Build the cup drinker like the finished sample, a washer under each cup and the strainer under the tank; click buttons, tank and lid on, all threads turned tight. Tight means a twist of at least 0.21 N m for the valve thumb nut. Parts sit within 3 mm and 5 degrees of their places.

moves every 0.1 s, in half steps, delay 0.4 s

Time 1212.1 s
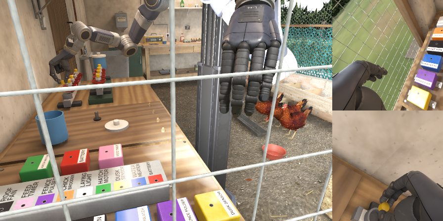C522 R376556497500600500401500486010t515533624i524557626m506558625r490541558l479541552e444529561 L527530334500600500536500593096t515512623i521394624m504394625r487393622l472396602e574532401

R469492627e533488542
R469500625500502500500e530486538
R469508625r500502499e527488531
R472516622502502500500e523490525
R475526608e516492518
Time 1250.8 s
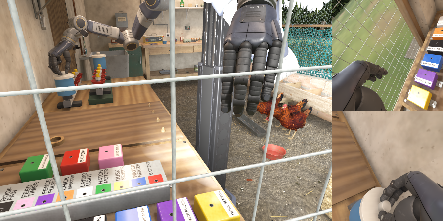C522 R378552492498600499434498425012t515532623i524559625m505559625r490543556l478542551e444524568 L528530334500600500536500593096t515512623i521394624m504394625r487393622l472396602e573532402

R502500502
R502496502
R502494502
hold
Rt503526490i497487495m500487494
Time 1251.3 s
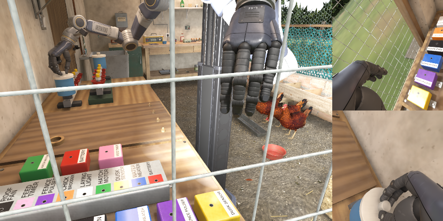C522 R378551492499600500434500425012t515532624i524559625m506559625r490543556l478542551e443524568 L527530334500600500536500593096t515512623i521394624m504394625r487393622l472396602e573532401

Rt504529488i497485494m500486493
hold
Rt503529488
Rt502522492i498489496m499489495
Rt500508498i499496499m500496499
R502494502t500499500i500501500m500501500
R502492502t500498500i500502500m500502500
R502488502t500497500i500503500m500503500
R504472500t500496500i500504500m500504500e485482506
R503454506t500494500i499507500m500508500r500500503l501498502
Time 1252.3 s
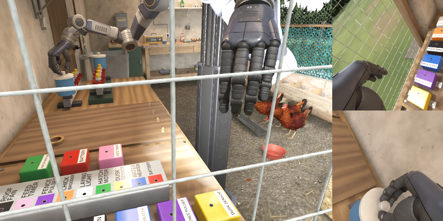C522 R378551492499600500434500425014t515531624i524560626m506560626r490543556l478542551e443524568 L527530334500600500536500593096t515512623i521394624m504394625r487393622l472396602e573532402

R507442529t500496500r500499504l500499503
R512442556r500498507l501498506
R517464582i500501500r500499504l500499503
R521486601r500500504l501498503
R524498607r500500502l501499503e561508543
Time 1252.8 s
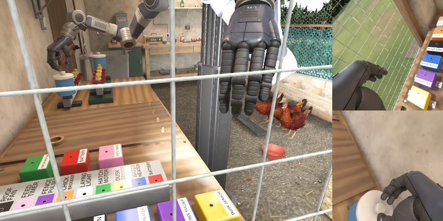C522 R378543493500600500434500425027t515525624i524567626m506567626r490542557l478541552e441519570 L527530334500600500536500593096t515512623i521394624m504394625r487393622l472396602e574532401

R524500605r500500502e562506539
R523500601r500500502e557506531
R519500595e551504526
R515500576r500499501l500500501
R512500554
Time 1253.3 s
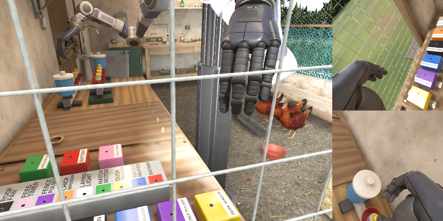C522 R384537520499600500434499425031t515524624i523569626m506570626r490541564l479539559e455520582 L527530335500600500536500593096t515512623i521394624m504394625r487393622l472396602e574532401

R507500529
hold
hold
hold
hold
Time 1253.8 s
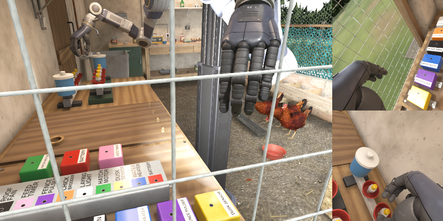C522 R387537538499600499434499425031t515524624i523569626m506570626r490540566l479539560e465521586 L527530335500600500536500593096t515512623i521394624m504394625r487393622l472396602e573532401

hold
hold
hold
hold
hold
